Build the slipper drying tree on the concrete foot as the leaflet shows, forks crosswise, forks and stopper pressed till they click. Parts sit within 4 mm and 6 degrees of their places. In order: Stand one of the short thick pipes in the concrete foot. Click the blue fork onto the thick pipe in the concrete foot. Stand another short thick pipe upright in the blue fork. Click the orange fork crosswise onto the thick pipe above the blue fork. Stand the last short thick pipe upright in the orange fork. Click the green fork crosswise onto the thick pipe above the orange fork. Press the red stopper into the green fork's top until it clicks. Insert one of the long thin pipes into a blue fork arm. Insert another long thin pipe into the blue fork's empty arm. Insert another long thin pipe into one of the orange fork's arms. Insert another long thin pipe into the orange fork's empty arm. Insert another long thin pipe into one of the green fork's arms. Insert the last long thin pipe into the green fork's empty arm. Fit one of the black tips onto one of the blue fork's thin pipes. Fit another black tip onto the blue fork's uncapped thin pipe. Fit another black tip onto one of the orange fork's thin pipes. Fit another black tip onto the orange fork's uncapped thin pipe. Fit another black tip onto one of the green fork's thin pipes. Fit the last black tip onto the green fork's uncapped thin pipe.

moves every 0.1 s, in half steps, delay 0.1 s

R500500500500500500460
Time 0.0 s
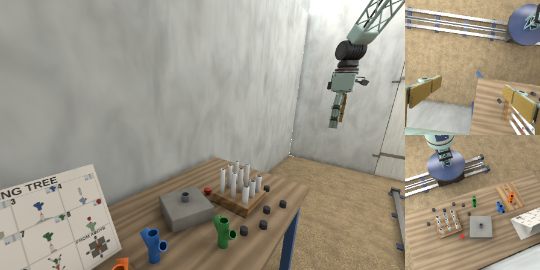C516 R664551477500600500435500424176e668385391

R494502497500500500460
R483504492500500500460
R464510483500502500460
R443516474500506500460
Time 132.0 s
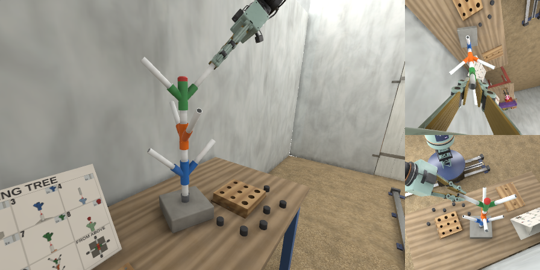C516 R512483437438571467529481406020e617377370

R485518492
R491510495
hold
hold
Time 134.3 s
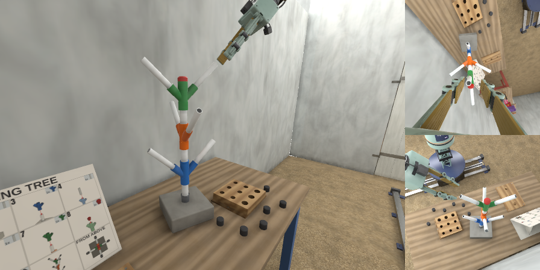C516 R524480436443576469533486406052e622371365

R530598457524484473500
R524606453528482471500
R520610454528480469500
R516608454528482469500
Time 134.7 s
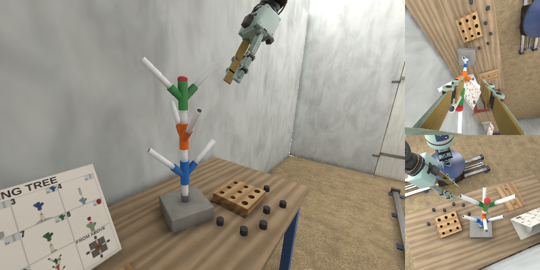C516 R530501428460589477542496410052e617368359

R512608455530482470500
R512610453530482470500
R510608455530482470500
R510608457530482470500
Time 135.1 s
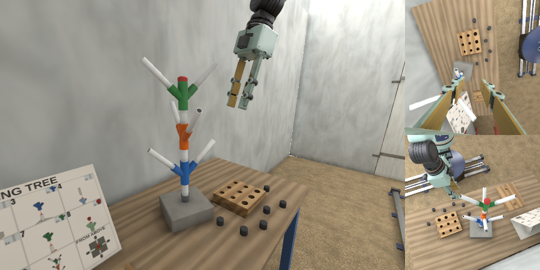C516 R533523419479597491553504416052e607369352

R508610455530482470500
R508610457530482472500
R508610457530482472500
R507602461528482473500
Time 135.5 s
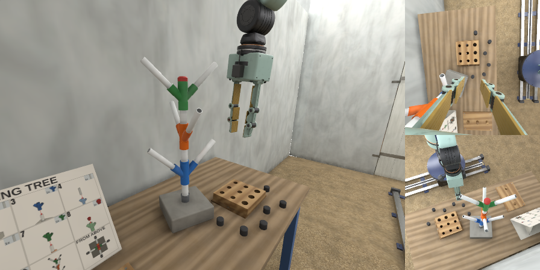C516 R535546410498600508565508424052e593374347

R505594462527484475500
R504592468525486477500
R504588468525486479500
R504588470523486479500
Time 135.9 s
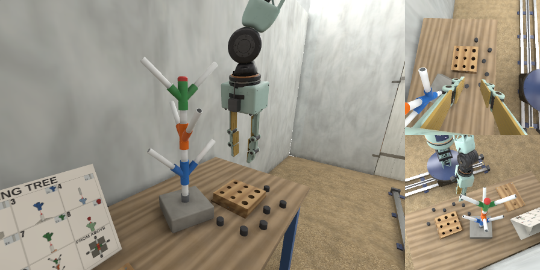C516 R536565403511596525574509433052e577384343

R502592468525486477500
R502598468525484477500
R502606468527482475500
R504610470529482476500
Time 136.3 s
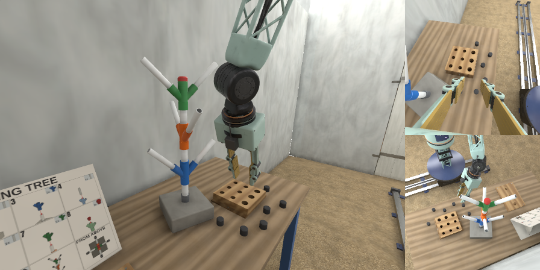C516 R537584397522588541582506443052e558401338

R502612472529482476500
R503608474527482477500
R503600480525484481500
R500594486520488486500
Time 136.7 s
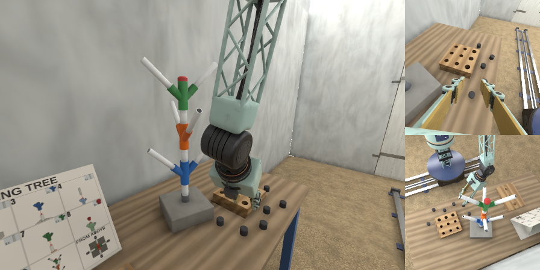C516 R538606392530576558589501454052e538427331

R499576490513492492500
R501556494
R500532498
R500520498500498500500
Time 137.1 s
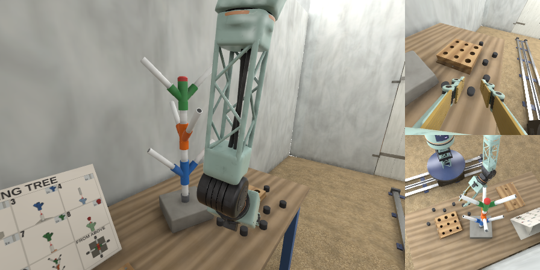C516 R538618391531571564590500456052e531442329

hold
R500504500
hold
hold
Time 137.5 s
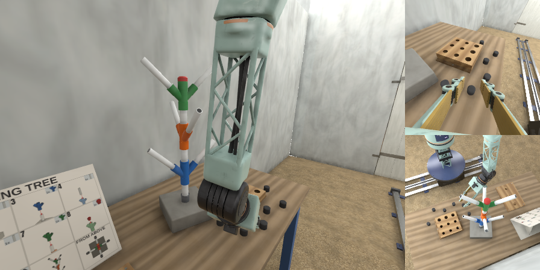C516 R538619391531571564590500457052e531443329

R500510500
R500520500
R500534500
R500538500
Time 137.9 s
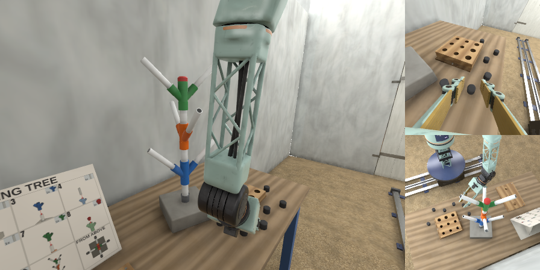C516 R538623391531571564590500457052e530447330

R498534500
R500522500
R500508500
hold
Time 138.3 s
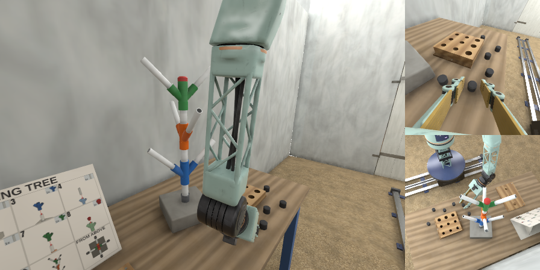C516 R538628391531571564590500457052e529452330

hold
R500500500500500500460
R500500500500500500460
R500500500500500500460
R500500500500500500460
